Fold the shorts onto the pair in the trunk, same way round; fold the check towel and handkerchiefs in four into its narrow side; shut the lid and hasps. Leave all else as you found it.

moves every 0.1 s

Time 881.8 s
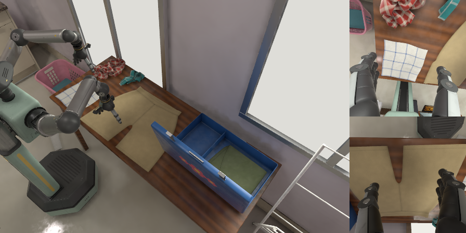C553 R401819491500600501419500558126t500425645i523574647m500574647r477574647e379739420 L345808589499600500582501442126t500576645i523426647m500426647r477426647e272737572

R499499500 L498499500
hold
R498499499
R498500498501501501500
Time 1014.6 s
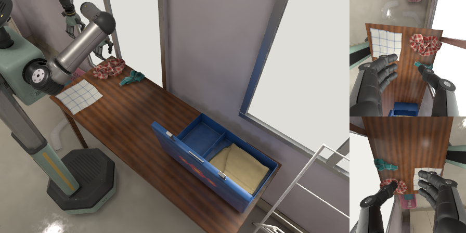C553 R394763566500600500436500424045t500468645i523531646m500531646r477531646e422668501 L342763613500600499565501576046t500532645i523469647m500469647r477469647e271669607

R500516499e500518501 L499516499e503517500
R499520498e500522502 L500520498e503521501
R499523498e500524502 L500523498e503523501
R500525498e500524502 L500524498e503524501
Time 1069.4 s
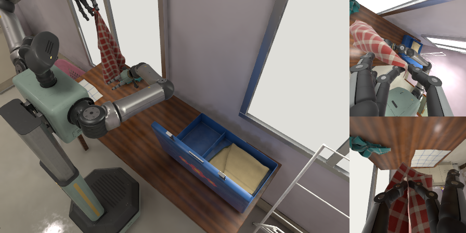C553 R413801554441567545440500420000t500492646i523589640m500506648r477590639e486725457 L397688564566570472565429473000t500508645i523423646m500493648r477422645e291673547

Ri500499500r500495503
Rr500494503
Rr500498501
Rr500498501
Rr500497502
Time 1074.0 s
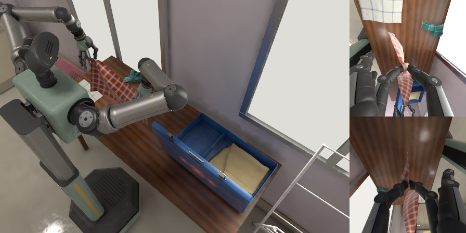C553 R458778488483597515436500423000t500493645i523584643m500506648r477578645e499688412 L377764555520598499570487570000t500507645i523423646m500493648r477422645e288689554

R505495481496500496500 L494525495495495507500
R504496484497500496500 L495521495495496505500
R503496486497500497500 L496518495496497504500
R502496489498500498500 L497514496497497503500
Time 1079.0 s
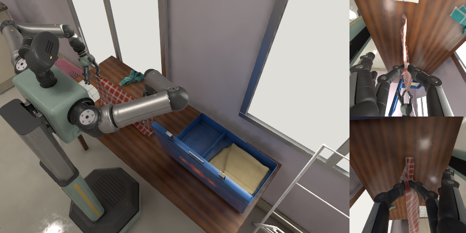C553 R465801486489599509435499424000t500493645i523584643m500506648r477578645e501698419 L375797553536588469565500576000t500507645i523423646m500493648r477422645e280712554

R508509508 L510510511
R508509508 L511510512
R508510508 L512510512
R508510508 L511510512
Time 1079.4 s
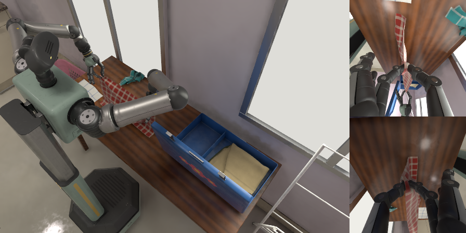C553 R469806491489599509435500424000t500493645i523584643m500506648r477578645e500700423 L380802559536588469565500576000t500507645i523423646m500493648r477422645e287711558

R508510508 L510510511
R507510508 L510511510
R507510508 L510512510
R507510507 L509512510
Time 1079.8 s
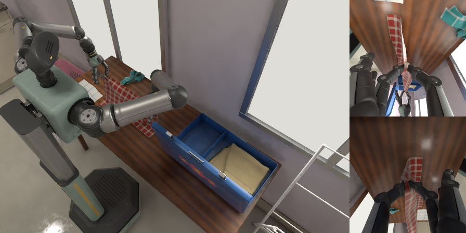C553 R472811495489599509435500424000t500493645i523584643m500506648r477578645e500703426 L384808564536588469565500576000t500507645i523423646m500493648r477422645e294711561

R508511507 L509512510
R508510508e498504510 L509512510
R507510508e497505512 L509513510
R507510507e497505511 L509513510
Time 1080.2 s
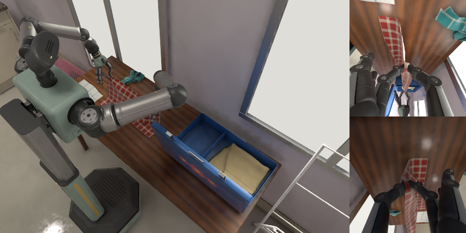C553 R476815499489599509435500424000t500493645i523584643m500506648r477578645e499706430 L388814569536588469565500576000t500507645i523423646m500493648r477422645e301713564

R507511507e498507509 L509513510
R507511508 L509513509
R507511507 L509512509
R507511507 L509513509
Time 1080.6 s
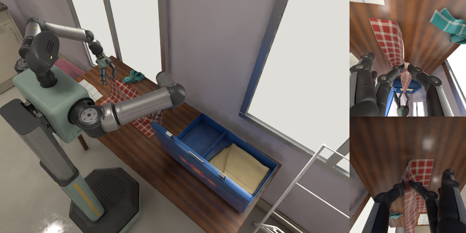C553 R479820502489599509435500424000t500493645i523584643m500506648r477578645e498709434 L392819574536588469565500576000t500507645i523423646m500493648r477422645e308716566

R506510507 L509513509
R506509506 L507512508
R505508505 L506510507
R504507504 L505508506
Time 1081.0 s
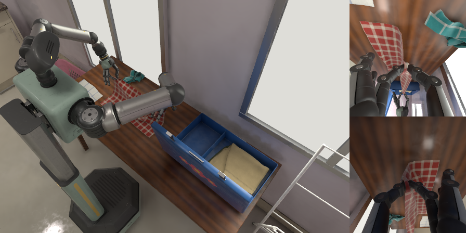C553 R482825506489599509435500424000t500493645i523584643m500506648r477578645e497712438 L396825578536588469565500576000t500507645i523423646m500493648r477422645e314719567

R503506503 L505506504
R503504502 L503505503
R502502501 L502503501
L501501500
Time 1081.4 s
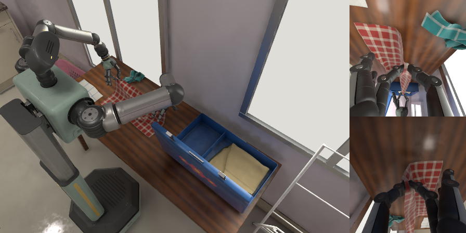C553 R483828508489599509435500424000t500493645i523584643m500506648r477578645e497714439 L398829580536588469565500576000t500507645i523423646m500493648r477422645e317720568

hold
hold
hold
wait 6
R504497504 L504496505
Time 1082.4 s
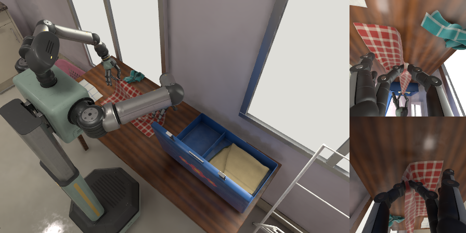C553 R483828508489599509435500424000t500493645i523584643m500506648r477578645e497714439 L398829580536588469565500576000t500507645i523423646m500493648r477422645e318721568

R508495509 L507495510500500501500
R507496507 L506496507
hold
hold
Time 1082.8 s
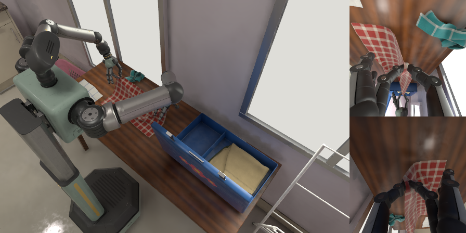C553 R486827511489599509435500424000t500493645i523584643m500506648r477578645e496713441 L400828584535588469565501576000t500507645i523423646m500493648r477422645e321720568

hold
hold
hold
hold
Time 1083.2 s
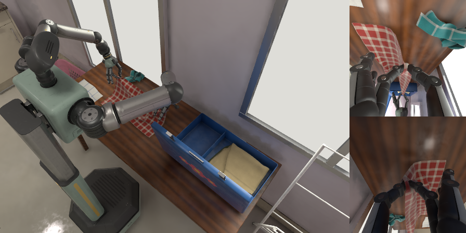C553 R486826510489599509435500424000t500493645i523584643m500506648r477578645e496713441 L400827583535588469565500576000t500507645i523423646m500493648r477422645e321720568

L500499500
hold
hold
hold
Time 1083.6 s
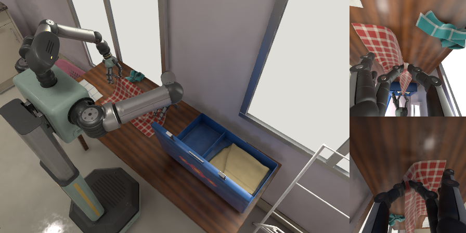C553 R486826510489599509435500424000t500493645i523584643m500506648r477578645e496713441 L400827584535588469565500576000t500507645i523423646m500493648r477422645e321720568

hold
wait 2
R499498498 L499498498
R498497497 L498496496
R497494495 L497494495
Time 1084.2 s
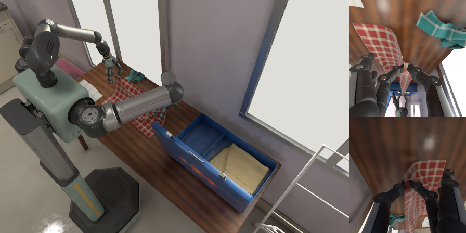C553 R485826510489599509435500424000t500493645i523584643m500506648r477578645e496713441 L400827583535588469565500576000t500507645i523423646m500493648r477422645e320720568

R496493494 L496493494
R495491493 L495491493
R494490492 L494490492
R492488491 L492488490
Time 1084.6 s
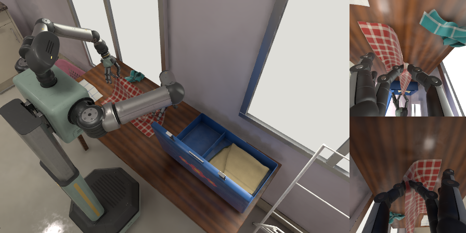C553 R483822508489599509435500424000t500493645i523584643m500506648r477578645e497711438 L398824581535588470565500576000t500507645i523423646m500493648r477422645e316718568

R492487489 L492486489
R492486489 L492486489
R492487489 L492487489
R492487490e500489496 L491487490
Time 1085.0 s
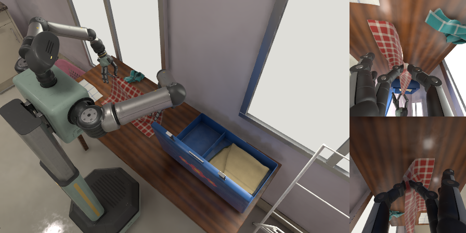C553 R480817503489599509435500424000t500493645i523584643m500506648r477578645e499707433 L394818576535588470565500576000t500507645i523423646m500493648r477422645e310715567

R492486490e500488495 L492486490
R492486489e501491493 L492486489
R492487489e501493493 L491487489500500499500
R492487489e501493493 L492486489
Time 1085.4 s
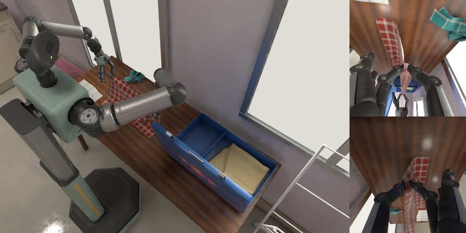C553 R476811499489599509435500424000t500493645i523584643m500506648r477578645e499703430 L391812572536588470565500576000t500507645i523423646m500493648r477422645e303713565

R492487489e501495493 L491486489
R492486489 L492486489
R491486489 L492487488
R490486488 L490486488
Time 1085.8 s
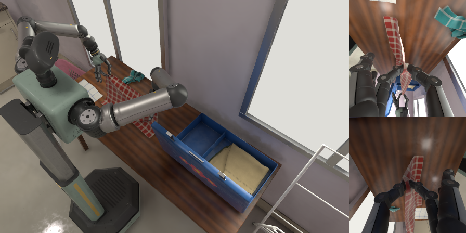C553 R472806495489599509435500424000t500493645i523584643m500506648r477578645e500700425 L387807568536588470565499576000t500507645i523423646m500493648r477422645e296712562

R489486487 L489485487
R489486486 L489485486
R490485486 L490485486
R491486489 L491486488
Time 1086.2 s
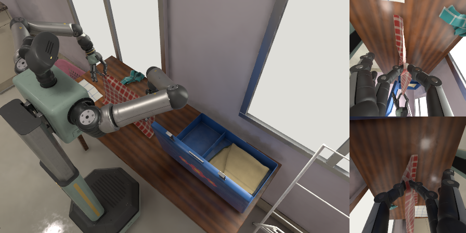C553 R468799489489599509435500424000t500493645i523584643m500506648r477578645e500697420 L382800562537588470565499576000t500507645i523423646m500493648r477422645e289711559

R493488491 L493487490
R496489494 L496489494
R499491498 L499491499
R505496505 L504495504
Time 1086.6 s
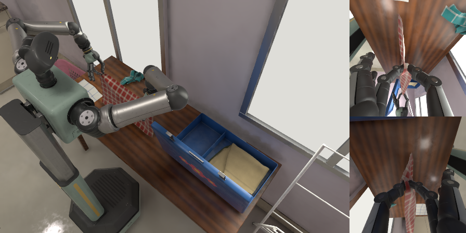C553 R466795487489599509435500424000t500493645i523584643m500506648r477578645e500695418 L380796560536588470565499576000t500507645i523423646m500493648r477422645e286711558

R509501510 L509500509
R511505512 L511505512
R511508511500500499500 L511508511e518496508
R509510510 L510510510
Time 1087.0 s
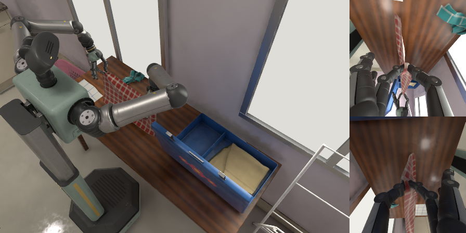C553 R470797492489599509435500424000t500493645i523584643m500506648r477578645e500696422 L385798565536588469565500576000t500507645i523423646m500493648r477422645e292709560

R508511509 L509510510
R509511509 L508511509
R509511509 L508511509
R508511508 L508511509
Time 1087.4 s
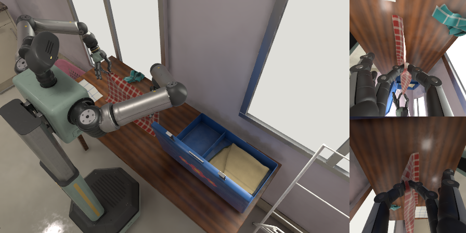C553 R474801497490599509435500424000t500493645i523584643m500506648r477578645e499699426 L388802569536588469565500576000t500507645i523423646m500493648r477422645e298710563

R508512508e498505511 L508511508
R508512508e497505513 L508511508
R507512508 L507512508
R507513507 L507513508
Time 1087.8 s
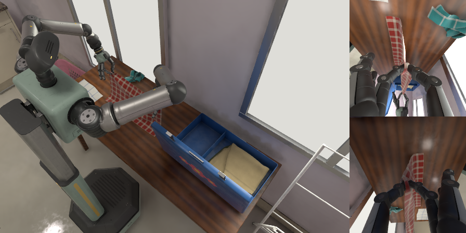C553 R478808501490599509435500424000t500493645i523584643m500506648r477578645e499701430 L392809574536588469565500576000t500507645i523423646m500493648r477422645e304712565

R507513507 L507513507
R507514507 L507513507
R506513507 L506513506
R506513506 L506513506
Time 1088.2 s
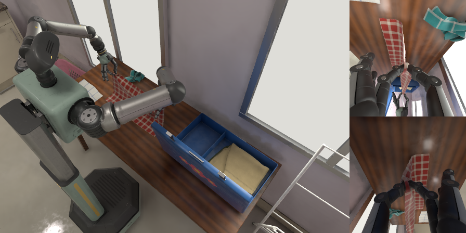C553 R481814505490599509435500424000t500493645i523584643m500506648r477578645e498705435 L396815578536588469565500576000t500507645i523423646m500493648r477422645e310715567

R506514505 L506513506
R505514505 L506514505
R505514505 L505514505
R505513505 L505513505
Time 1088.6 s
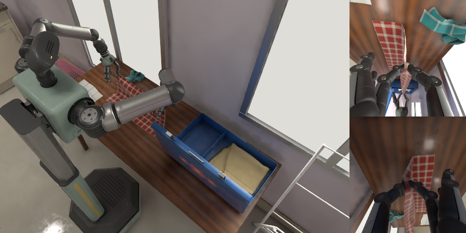C553 R484820508490599509435500424000t500493645i523584643m500506648r477578645e497709438 L398822581536588469565500576000t500507645i523423646m500493648r477422645e315718568

R504512503 L504511504
R503510503 L503509502
R502508502 L502507502
R502505501 L501505501
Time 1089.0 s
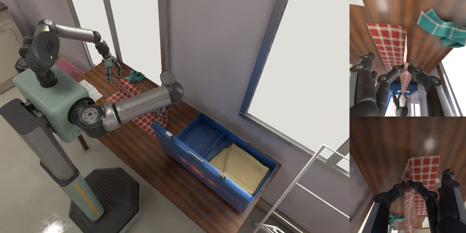C553 R485825510490599509435500424000t500493645i523584643m500506648r477578645e496713441 L400826583536588469565500576000t500507645i523423646m500493648r477422645e319721568

R501503500 L501504500
hold
hold
hold
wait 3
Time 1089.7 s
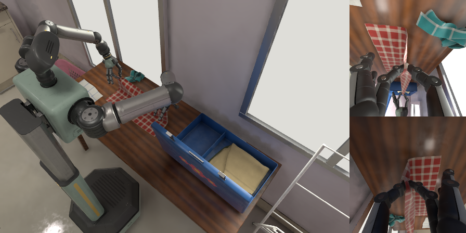C553 R486826510490599509435500424000t500493645i523584643m500506648r477578645e496713441 L400828583536588470565500576000t500507645i523423646m500493648r477422645e320721568

R500500499499500500500 L499500498
L498500497500500501500
R498499498498500499500 L497501496
R498499497497500498500 L496502495500500501500
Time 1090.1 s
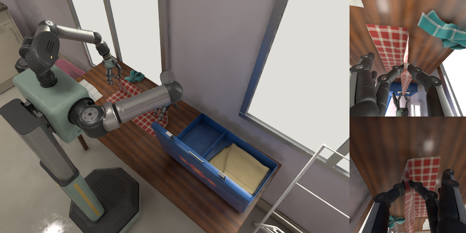C553 R485827510491599506435499424000t500493645i523584643m500506648r477578645e495713442 L399828582535588469565500576000t500507645i523423646m500493648r477422645e320721568

R498500498496499498500 L494504494
R498500498496499498500 L494504493499500502500
R498501497495499498500 L494505492499500502500
R498502496494499497500 L493506491500500502500
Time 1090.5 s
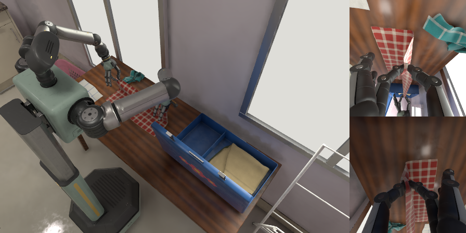C553 R485827509494600499436495423000t500493645i523584643m500506648r477578645e493713447 L397831580533589469565503576000t500507645i523423646m500493648r477422645e319722568

R496503496494500497500e492507515 L492507490500500502500
R496503495494500497500e491509514 L492506491499500502500e504499501
R496504494493499497500e490507516 L493506491499500502500e504501500
R496504495494499497500 L494506492500500502500e503502500
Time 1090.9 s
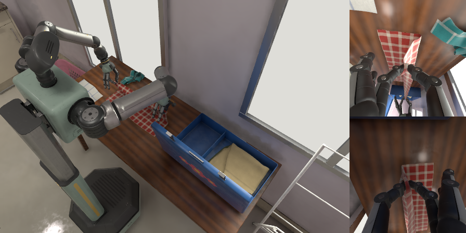C553 R483829508498599489436491423000t500493645i523584643m500506648r477578645e489715453 L393834576530590468565505576000t500507645i523423646m500493648r477422645e318722568

R495505494494499497500 L493508491499500502500e503504500
R494505493494499497500 L494507491499500502500
R494505493493499497500 L493507491499500503500
R495506493494500497500 L493507491
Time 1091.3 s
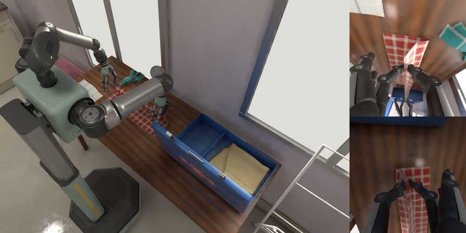C553 R481832505502598481437487424000t500493645i523584643m500506648r477578645e485718459 L391837573528590467564508576000t500507645i523423646m500493648r477422645e318724568

R495506493494500497500 L494508491
R494507492494499497500 L494507492
R494507492494499497500 L493507492
R494507492494499497500 L493508492
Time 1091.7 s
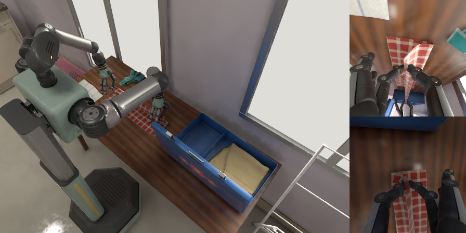C553 R478835502507595471437482425000t500493646i523584643m500506648r477578645e480721465 L387842570527590467564509576000t500507645i523423646m500493648r477422645e316725567

R494507493494499497500 L494509491
R493508492495499497500 L495508491
R493509491497500498500 L495508492
R493510490 L494508492
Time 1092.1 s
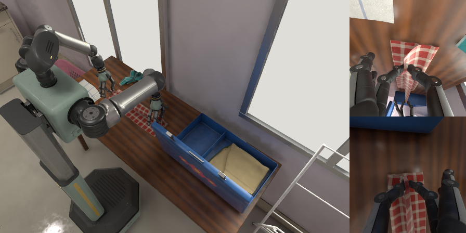C553 R475839499511593465436479426000t500493646i523584643m500506648r477578645e476724469 L385846567527590467565509576000t500507645i523423646m500493648r477422645e315728567

R492513488 L494508492
R491514487 L494508492
R490515487 L494509492e498509498
R490516488 L494509492e497512498
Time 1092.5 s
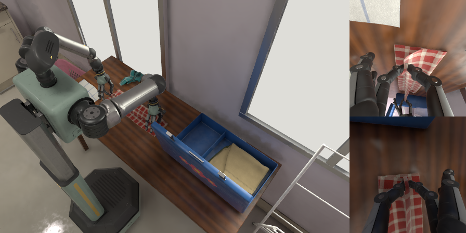C553 R471846494511593465436479426000t500493646i523584643m500506648r477578645e476728467 L382850564527590467565509576000t500507645i523423646m500493648r477422645e313730566

R491515488 L494509492
R492514489 L495508492
R493513490 L495507493
R493511491 L495507493
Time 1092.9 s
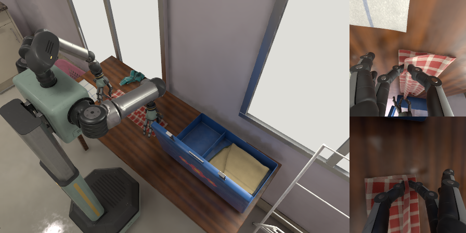C553 R468853490511593465436479426000t500493645i523584643m500506648r477578645e476733466 L380854561527590466565509576000t500507645i523423646m500493648r477422645e311733565

R494509492 L496506494
R496507494 L497504496
R497505495 L498503497
R498504496 L498502497
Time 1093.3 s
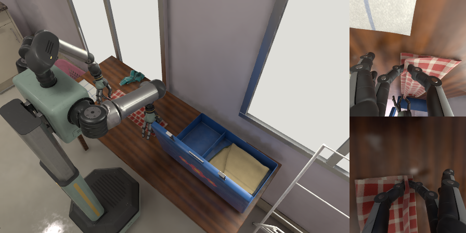C553 R466856488511593465436479426000t500493645i523584643m500506648r477578645e476735466 L379857560527590466565509576000t500507645i523423646m500493648r477422645e311734565

R499502497
hold
hold
hold
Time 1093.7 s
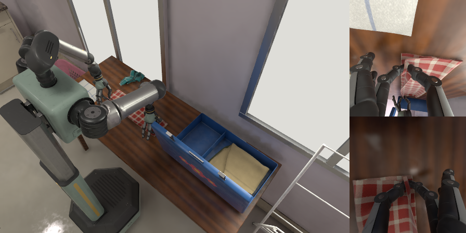C553 R466856488511593465436479426000t500493645i523584643m500506648r477578645e476736466 L379857559527590466565509576000t500507645i523423646m500493648r477422645e311735565

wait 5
R499500498t500514493i500505497m500477488 Lt500487494i500500499
R499500497t500506496m500487492r500506497 L499499498t500494496i500493496m500514492r500494497
Rt500492499i500510493m500505498r500516491 L498500497t500509499i500484491m500496497r500486492
R499499497t500482500i500513490m500518499r500517490 L498500497t500519500i500477486m500483499r500481489
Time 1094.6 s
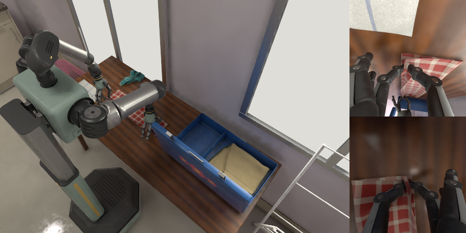C553 R466856487511593465436479426000t500492645i523588641m500507647r477583642e476736466 L378857559527590466565509576000t500509644i523417642m500492647r477417642e310735565

R499499496t500480500m500520499r500513491 L498499497t500520500i500483489m500481499
Rr500512491 L498499497i500489491r500489492
R500500497t500492500i500507494m500507500 Lt500508500m500493500r500493494
R499500497 L499500497t500503500i500497497
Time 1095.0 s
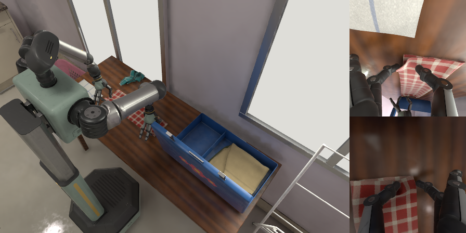C553 R465856487511593465436479426033t500474645i523594637m500525646r477598632e477736465 L377857558527590467565509576033t500526645i523400631m500475646r477401633e310735565

R499500496 L498500497
Ri500505496r500501499 L498499498501500501500
hold
R500499498500500501500 L500499498500500500500
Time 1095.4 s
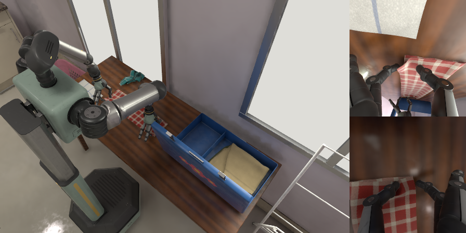C553 R465856486511593465436479426035t500473645i523596635m500526646r477602630e477736465 L377857558526591467564509576035t500528645i523398629m500475646r477398629e309735565

Ri500504497 L500499498
Ri500504497
Ri500504497
Ri500504496
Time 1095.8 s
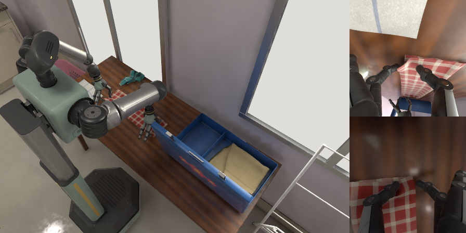C553 R465856486510593465437478426035t500473645i523599632m500526646r477602629e477736465 L377857558527590467564509576035t500528645i523398629m500475646r477398629e309735565

hold
R499497498 L498497498
R498494496 L495495497
R497489494501500499500 L492491496
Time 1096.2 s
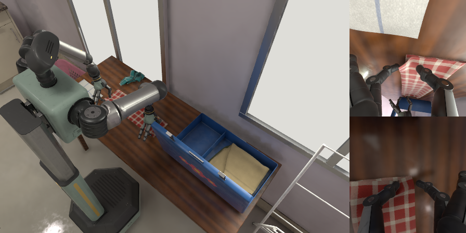C553 R465855485510593465437478426035t500473645i523602629m500526646r477602629e478735464 L376856557527590467564509576035t500528645i523398629m500475646r477398629e308734564

R496485493 L490486495
R496480495502500500500e507483497 L491481494502500501500
R497475498504500501500 L495477495505501503500
R497473500505501501500 L499475495507501505500
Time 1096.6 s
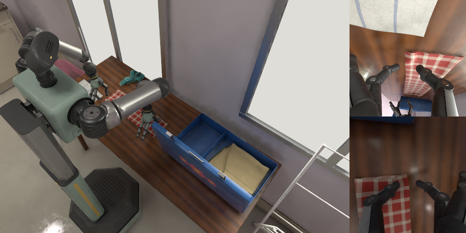C553 R463847484510594468437482425035t500473645i523602629m500526646r477602629e482728462 L372849556525592470565507576035t500527645i523398629m500475646r477398629e302729564

R497472502505501501500 L501473495508500505500
R496472505505501502500 L502472495508500506500
R494472506505501502500 L502472494508501506500
R494473507505501501500 L503473495508501505500e509484504
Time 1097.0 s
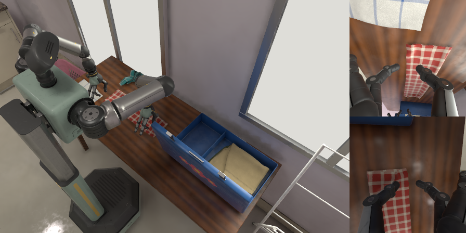C553 R461834486508597476436486425035t500473645i523603629m500526646r477602629e487719457 L373837554517597482565503576035t500527645i523398629m500475646r477398629e300723564

R495477507504500501500 L504477495507500505500e510487504
R496482507503500501500 L504481495506500504500e509493503
R497487506502500501500 L503487496504500503500e508494503
R498492503 L503491497
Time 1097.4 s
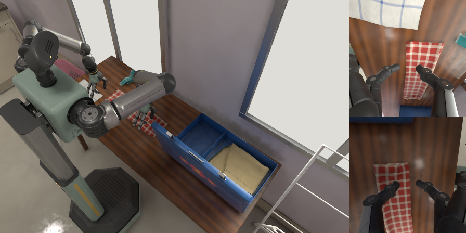C553 R459827490507598480436489424035t500473645i523603629m500526646r477602629e488714455 L374829553512599490565500576035t500527645i523398629m500475646r477397629e303719565

R500497500501500500500
hold
L500499499
hold
Lt500502501i500501501m500497501r500501501
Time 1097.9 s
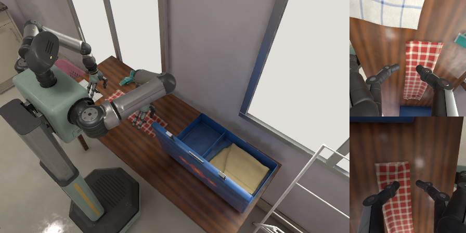C553 R459826491507598482436490424035t500473645i523603629m500526646r477602629e488713455 L374828553511599491565500576035t500527645i523398629m500475646r477398629e303718565

Lt500514504i500508506m500486503r500508506
Lt500527505i500518513m500472504r500518513
Lt500539501i500525515m500459500r500523514
Lt500536498i500522512r500522512
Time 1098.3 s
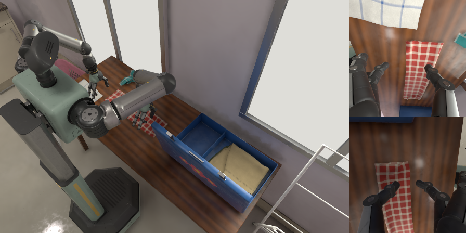C553 R459826491507598481436490424035t500473645i523603629m500526646r477602629e488713455 L374828553511599491565500576095t500555650i523417642m500442650r477416642e303718565

Lt500525496i500514507m500479496r500514507
Lt500515496m500489497
Lt500509497
Lt500505498
